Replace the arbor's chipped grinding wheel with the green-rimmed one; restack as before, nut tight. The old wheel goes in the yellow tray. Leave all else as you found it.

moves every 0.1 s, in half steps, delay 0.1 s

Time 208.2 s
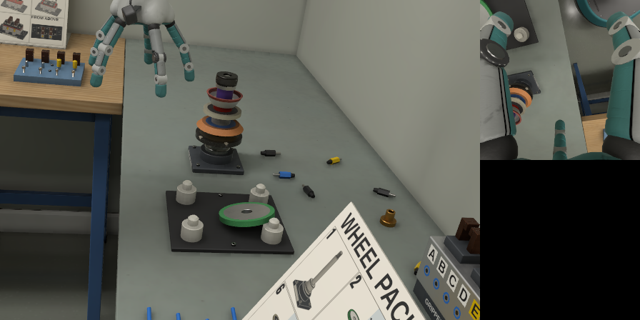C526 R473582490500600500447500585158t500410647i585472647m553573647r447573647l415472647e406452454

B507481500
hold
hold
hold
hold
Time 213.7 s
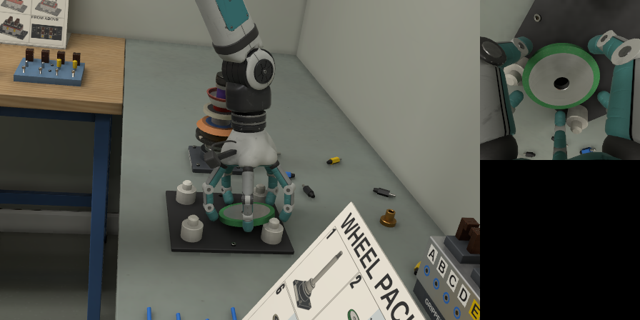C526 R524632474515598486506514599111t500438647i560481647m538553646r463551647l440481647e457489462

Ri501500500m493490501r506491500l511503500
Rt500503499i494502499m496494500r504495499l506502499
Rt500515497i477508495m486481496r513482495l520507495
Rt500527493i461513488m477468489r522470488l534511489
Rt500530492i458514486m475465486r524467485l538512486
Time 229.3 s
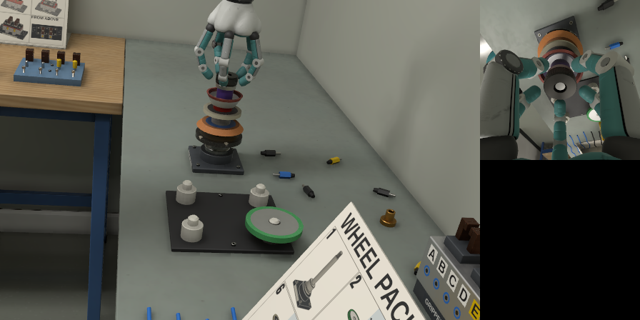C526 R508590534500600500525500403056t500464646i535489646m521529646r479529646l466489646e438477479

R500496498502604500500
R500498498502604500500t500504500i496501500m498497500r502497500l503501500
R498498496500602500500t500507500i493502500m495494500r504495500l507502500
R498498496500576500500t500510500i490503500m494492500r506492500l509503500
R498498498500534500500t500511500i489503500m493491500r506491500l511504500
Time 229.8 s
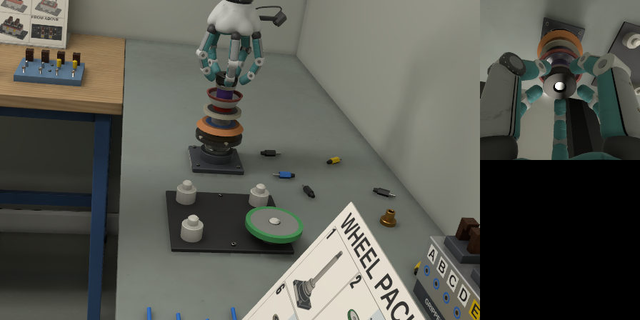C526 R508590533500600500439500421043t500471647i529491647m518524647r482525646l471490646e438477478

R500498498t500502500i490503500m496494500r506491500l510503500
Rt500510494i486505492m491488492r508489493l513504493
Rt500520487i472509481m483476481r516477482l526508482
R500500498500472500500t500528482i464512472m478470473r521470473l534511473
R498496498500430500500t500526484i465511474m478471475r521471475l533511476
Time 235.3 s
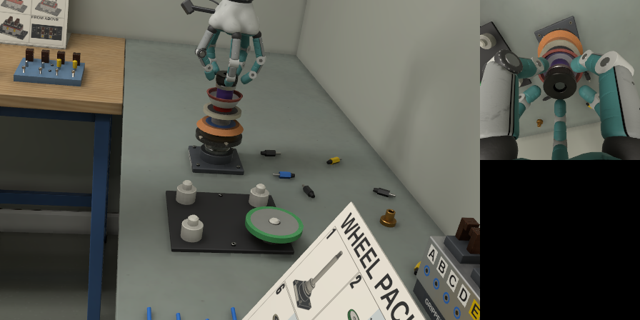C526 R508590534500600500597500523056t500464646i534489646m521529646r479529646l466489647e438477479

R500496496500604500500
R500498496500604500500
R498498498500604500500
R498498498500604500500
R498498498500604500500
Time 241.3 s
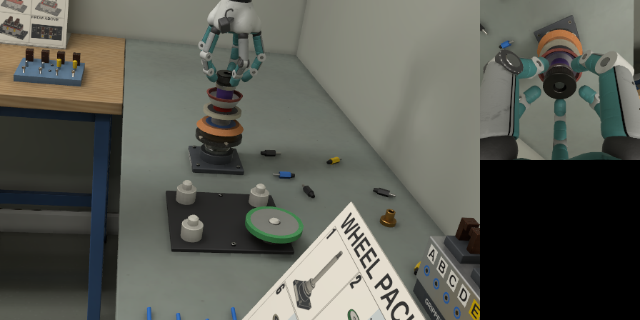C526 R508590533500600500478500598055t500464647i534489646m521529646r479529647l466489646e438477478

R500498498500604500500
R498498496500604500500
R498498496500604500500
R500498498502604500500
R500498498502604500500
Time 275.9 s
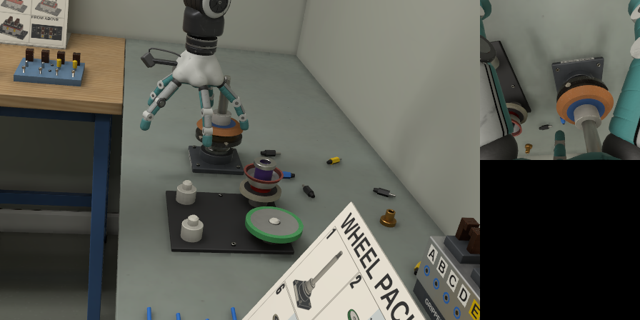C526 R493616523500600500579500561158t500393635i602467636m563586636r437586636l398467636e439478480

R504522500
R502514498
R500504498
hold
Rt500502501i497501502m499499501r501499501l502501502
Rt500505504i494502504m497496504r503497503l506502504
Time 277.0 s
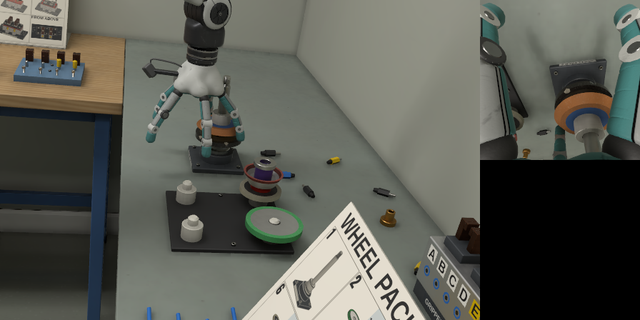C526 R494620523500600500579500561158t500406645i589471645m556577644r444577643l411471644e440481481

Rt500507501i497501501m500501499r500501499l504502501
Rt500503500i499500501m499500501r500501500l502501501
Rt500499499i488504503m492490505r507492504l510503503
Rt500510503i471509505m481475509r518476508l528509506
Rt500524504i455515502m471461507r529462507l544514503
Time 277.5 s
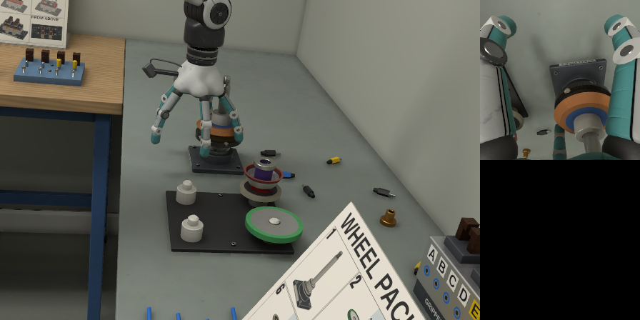C526 R494619523500600500579500561158t500413646i581474648m556576644r444575644l419474648e440481481

Rt500524504i461513499m469461506r530462506l539513500
Rt500486497i525492496m498503499r503502500l476492495
Rt500480496i539487496m496513497r503508498l462488495
Rt500484496m496515496r504509498
Rm494509498r505504499
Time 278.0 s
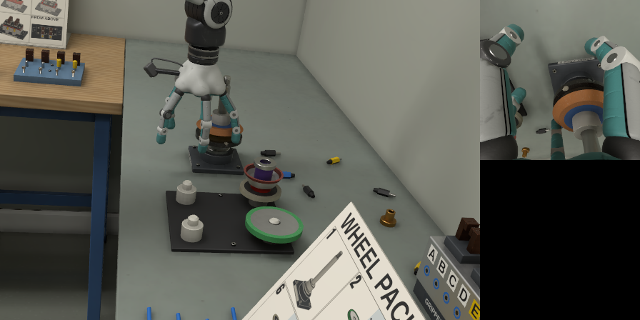C526 R494619523500600500579500561157t500416648i573476649m555567646r444568646l427476649e440481481

Rt500498499r507502500
Rm493503500r509502501
Rt500500499m492502501r510502502
Rt500501500m491501502r511501502
R502496500m490500502r512501502
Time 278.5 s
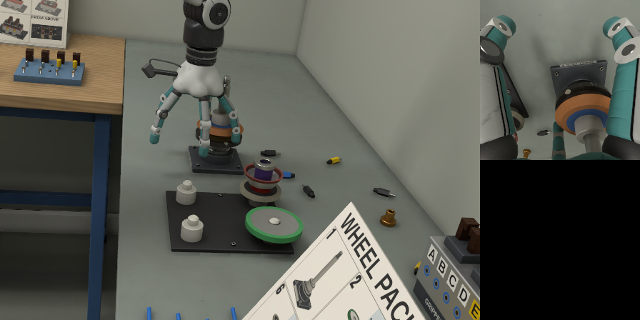C526 R494620523500600500579500561158t500414646i581474647m555572644r445571645l419474647e440481481

R502482500m489500503r513501503
R500464498m488499503
R500448498m487499503r514500503
R500438498m486498503r515499502
R500436498m485498503r516499502
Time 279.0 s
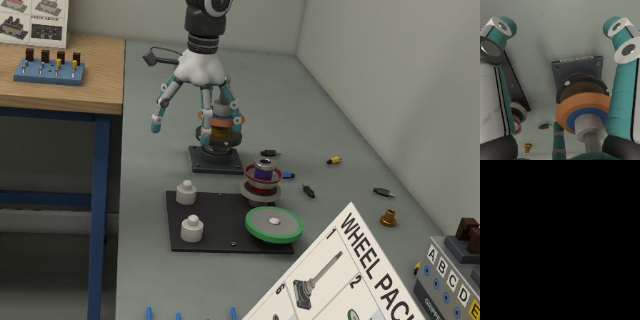C526 R494611523499600499579501561158t500415646i581474647m555572645r445571645l419474647e437476478

R500436498m484498503r517498502
R500438498m483497503r518498503
R500438498r519498503
R500440498m482496503
R500444496m481496503r520497503
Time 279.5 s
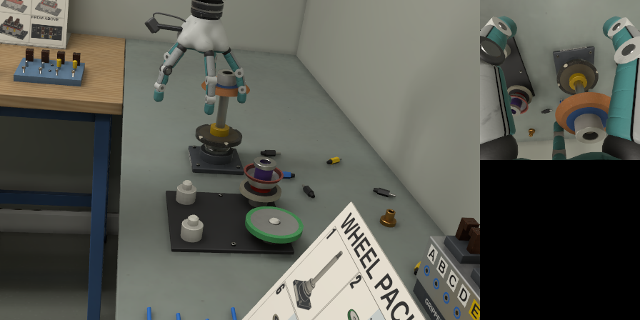C526 R494594523500600500579500561158t500415646i581474647m554571645r446571645l419474647e431468473

R499456490m480496503r521497503
R495470478m479496503r522497503
R488488457m479495504r523497504
R483502437m478495504r524496504
R480518421m477495504r525496504
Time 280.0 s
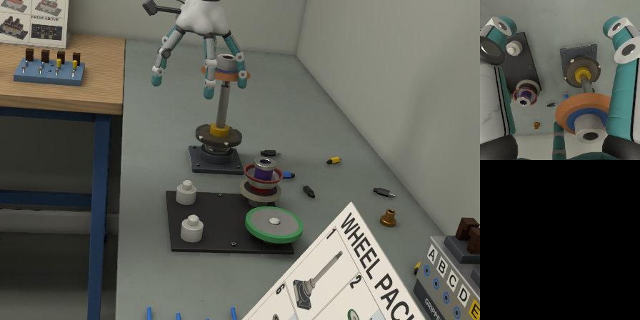C526 R491589514500600500579500561158t500415646i581474647m554571645r446571645l419474647e427463467

R477530411m476495504
R475544407502502498500m475494504r526496504
R475552409r527495503
R477560413500500498500m474494504r528495503
R478566417m473494504r529495503
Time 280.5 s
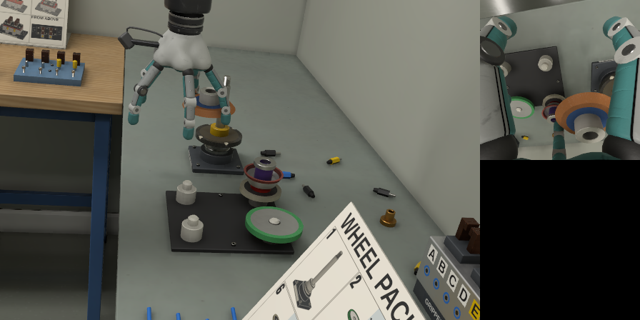C526 R485602490500600501580499560158t500415646i581474647m554570645r446570646l419474647e428461460

R480572427500500498500m472493504r529495503
R483576439m471493504r530495503
R488572455m470493504
R491562472m469493504r531495503
R495544486r532495503
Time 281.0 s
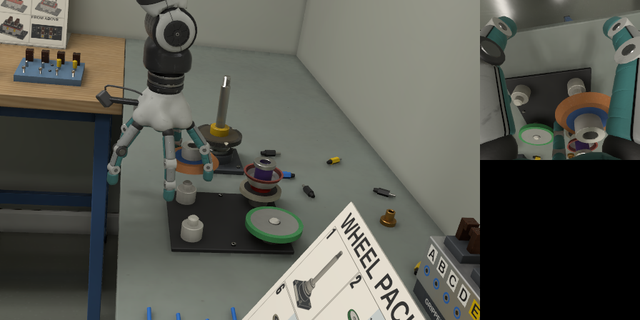C526 R482622476500600501580499560158t500415646i581474647m554570645r446570646l419474647e439468459

R496528494m468492504r533495503
R498512498m467492504
Rm466492504r534495503
R498498498502500498500m466492503r535495502
R498498498m465492503r536494502
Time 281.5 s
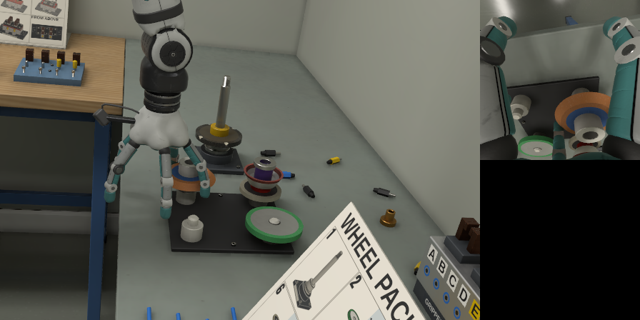C526 R481627475501600501580499560158t500415646i581474647m554570646r446570646l419474647e442471460

Rm464492503r537494502
hold
R498502500496500502500m463492503r538494502
R498510500494500504500m462492503r539494502
R500514500496500502500
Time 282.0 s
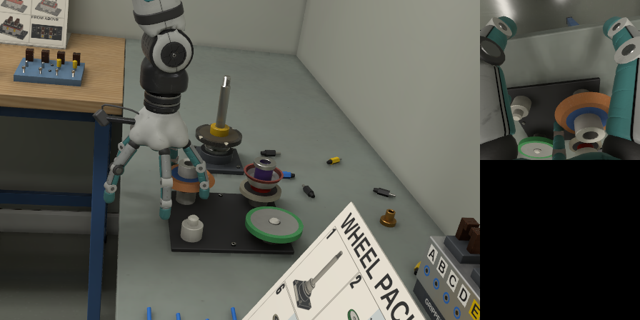C526 R481628475500600499580501560158t500415646i581474647m554570646r446570646l419474647e442471460

R500514498m461492502r540494502
R498512498m460492502r541494502
R498512498m459491502
Rr542493501
Rm458491502r543493501
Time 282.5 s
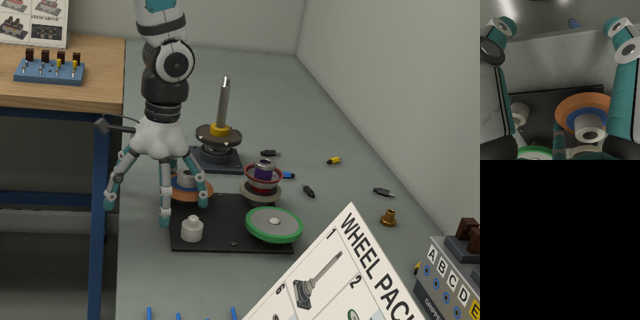C526 R481632475499600497580503560158t500415646i581474647m554570646r446570646l419474647e445475462

Rr544493501
Rm457491501
R498498498t500498500i502499500m457493502r544495502l498499500
R498500498t500494499i505498499m459496503r543498502l495498499
R498502498t500491498i508497498m461501503r540502502l492497498
R498504496t500490496i510497496m465505501r537506500l490497496
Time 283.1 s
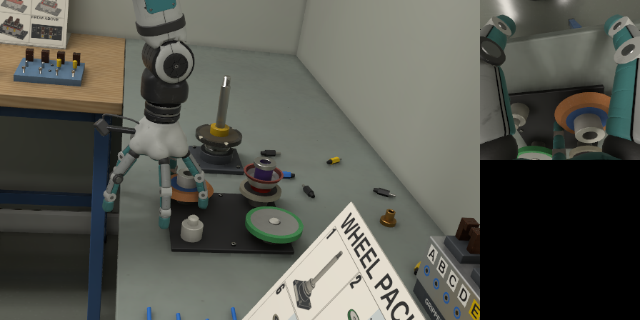C526 R481632475499600498580502560158t500410646i585472646m554570646r446571646l415472646e446475462

R498504496t500490494i510497494m468509498r533510498l490497494
R498506498t500489493i511497493m472512496r528513496l489497493
R500506500t500488492i511497492m477514494r523515494l489496492
R504504500t500490492i511497492m482516493r519517493l489496492
R508502502m484516493r517516493
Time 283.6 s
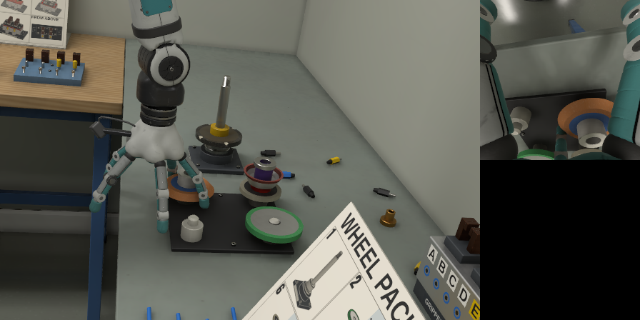C526 R479633474499600498580502560158t500393636i600468637m554582640r445583640l400467637e446476462

R510502505m485516493r516515493l496499497
Rm487514494r514512494
R510500507m489511496r512509497
R508500504m491508497r510508497
R504500502m493504499r507505498
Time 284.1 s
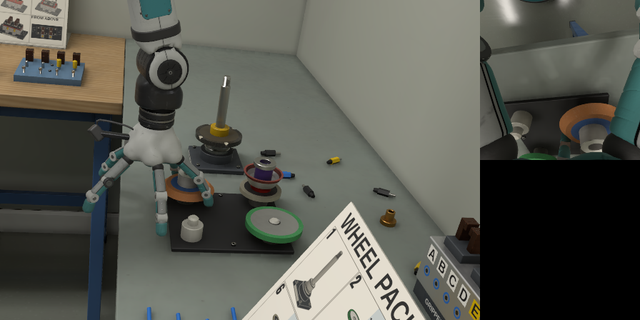C526 R480634474499600498580502560158t500389632i606466633m552598632r448597633l394466633e447476462

Rm496501500r505502500
Rm498500501r503502500
Rm499499501r501501500
Rm501498501r499498501
Rm503497502r497496502
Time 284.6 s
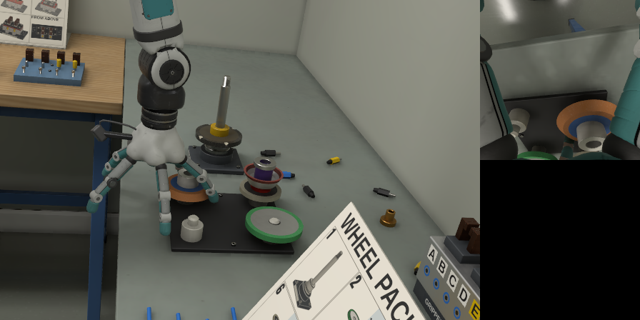C526 R480634475499600498580502560158t500389632i606466633m552599632r449600631l394466633e447477462

Rm504497501r496496501
Rm507495501r496496501
Rm508495500r493496500
Rm507496500r493496500
Rm505497500r492497500
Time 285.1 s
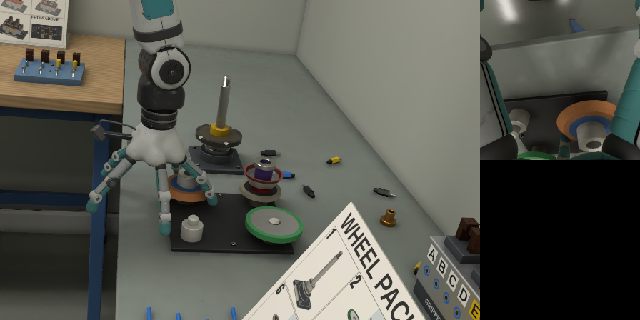C526 R480634474499600498580502560158t500389632i606466633m560593633r443594633l394466633e447477462

hold
Rm502499500r497499500
R498496498
R498484498
R500468500
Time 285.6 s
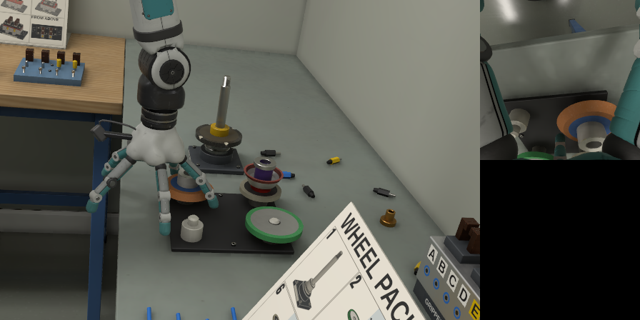C526 R480634474499600498580502560158t500389632i606466633m566590633r435591633l394466633e446476462

R503460510500498500500
R507458522500494500500t500502502i499500501l501500500
R516460545502490500500t500504503i496501502m497497502r502497501l504501502
R524464567502488500500t500504503
R530470582502486500500t500501500i500500499m500501499r499500499l501500500
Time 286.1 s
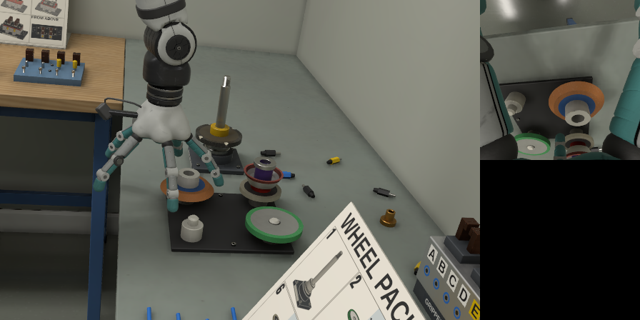C526 R483623482499600498576501564158t500391634i604467634m564588634r436589634l397466634e440471464

R531474588502482498500t500505503i495501503m497496503r503496503l507502504
R531480590504482498500t500500501i499500501m500499500r501499501l501500501
R531484590504482500500t500501501i495501503m497496503r503495503l504502503
R530486582504486500500t500499500i501500500m501500500r500501500l498500499
R524488571502490498500r499501500
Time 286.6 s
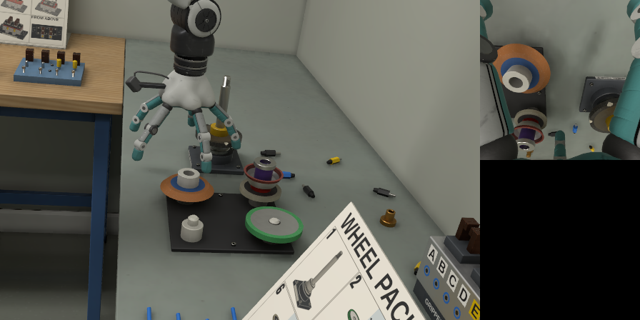C526 R492618507500600500565500576158t500394636i600467637m562585636r438585636l401468637e439475473

R519492551502492498500t500499500m501501499
R512494533
R505496514
hold
hold
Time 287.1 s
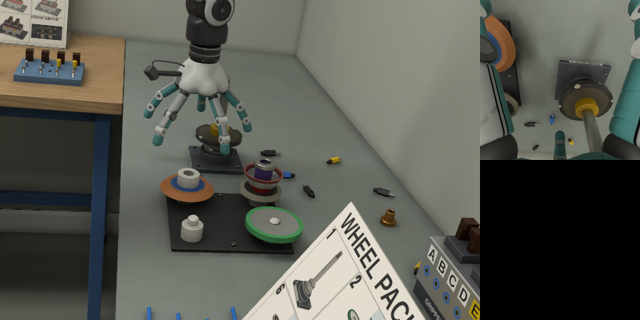C526 R496616518501600501562499579158t500393636i602467636m563586635r437587636l399467636e440478477

hold
R500498498
R500504498
R502516500
R504526502
R504528504
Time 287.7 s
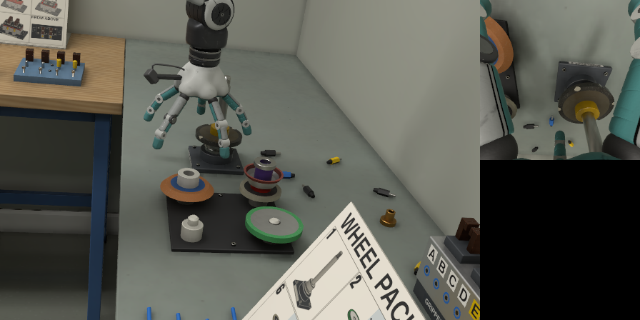C526 R496619518501600501562499579158t500393636i602467636m563586635r437587636l399467636e441479478

R504526502
R502522502
R502516500
R502506498
hold
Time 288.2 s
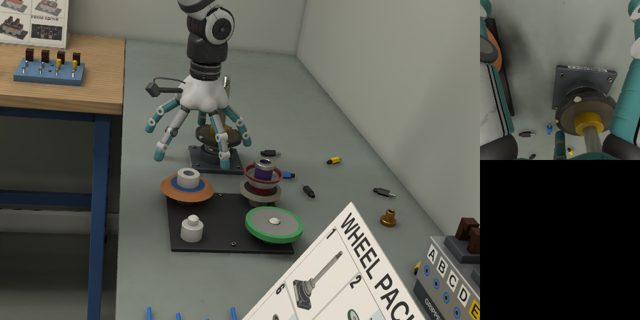C526 R497626519501600501562499579158t500393636i602467636m563586635r437587636l399467636e444484480

R498498498
Rt500506504i496501503m498498502r503496504l502500502
Rt500510506i492502505m496495504r505493506l505501504
Rt500512507i490503507m494493506r507491507l509503506
Rt500511507i489504507m494491507r507490507l510504507
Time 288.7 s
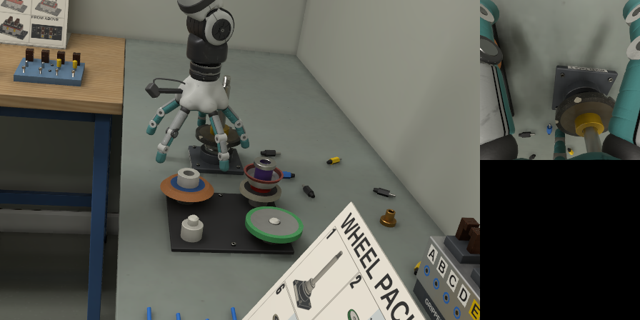C526 R497626519501600501562499579158t500400641i597468639m561583638r440582640l402468638e444484480

Rt500509505i489504506m494492507r507490506l511504507
Rt500508503i489504504m495493506r501500500l510503505
Rt500503500i501500500m500501500r501499501l500499500
Rt500500499i494502502m494492503r508491504l507502502
Rt500510503i478507506m484479507r518476509l522507506
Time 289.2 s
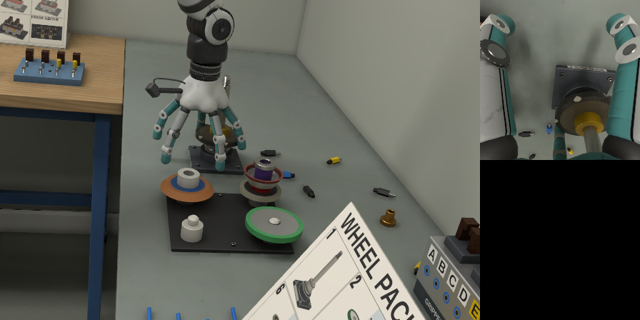C526 R497625519501600501562498579158t500412646i586472646m557577643r443576644l413472645e444484480

Rt500523505i459513506m473464508r529462508l540513506
Rt500525504i460513502m470463506r531460506l540513503
Rt500515501i476508499m472470505r529468504l524508500
Rt500482496i531490495m496505500r501510498l471491495
Rm496508500r500518496
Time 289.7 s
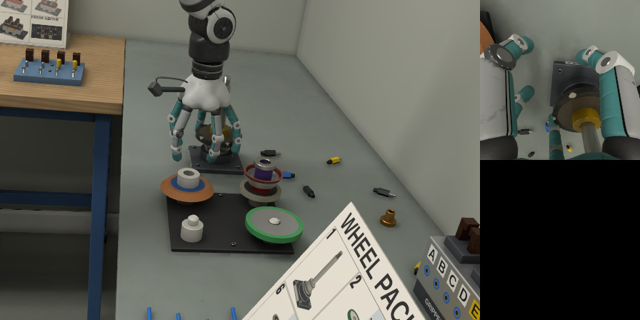C526 R498625521502600502562498579137t500432650i550484652m556563647r446555649l449483652e444484480

Rm495508500r501518496
Rm493503500r503510497
Rm491501501r506507499
Rm490501501r508505500
Rm489501502r510503501
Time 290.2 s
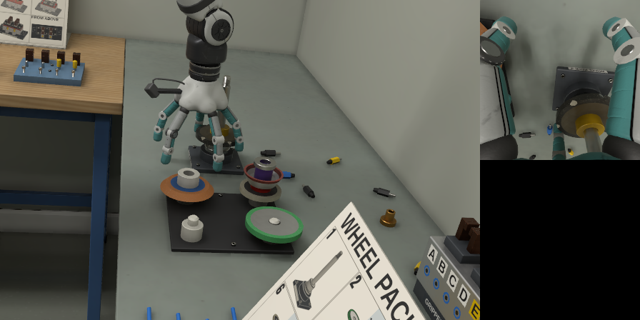C526 R496626519501600501562499579158t500414647i581474647m555570645r444573644l419474647e444484480

Rm488501502r511502502
Rm487501503r511500502
Rm486500503r512500503
Rm485500503r513499503
Rm484500503r514498503
Rm483499503r515498503
R502486500m482499503r516497504
R500470498m481499503r517497504
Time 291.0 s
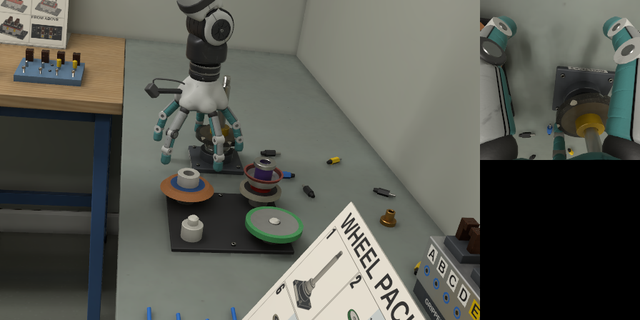C526 R496625519501600501562499579158t500414647i581474647m555571645r445572645l419474647e444484480

R500452498m480499503r518496504
R500440498m479498503r519496504
R500438498m478498503r520496504
R500438498m477498503r521495504
R500438498m476498503r522495504
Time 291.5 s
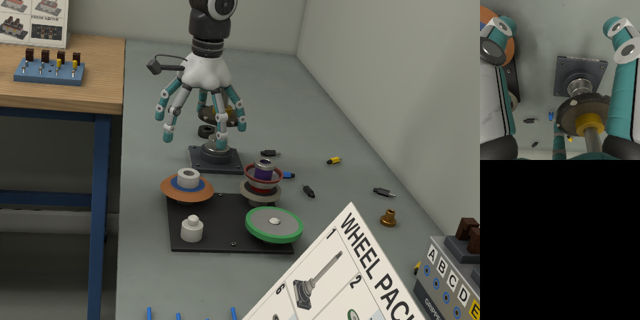C526 R496611519501600501562499579158t500414647i581474647m555570645r445572645l419474647e438475476

R500438498m475498503r523494504
R500440498
R500440498m474498503r524494504
R500442498m473498503r525494504
R500444496m472497503r526494504
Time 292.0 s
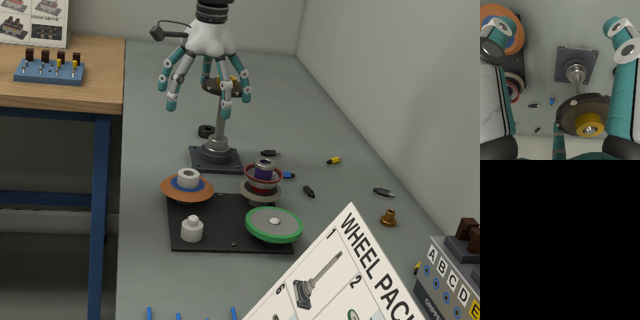C526 R497596519501600501562499579158t500414647i581474647m555570645r445571645l419474647e433469472

R498454492m471497503r527493504
R499468484m470497503r528493504
R498484466502498500500m469497503r529493504
R495496446r530493504
R494508426500498498500m468496503
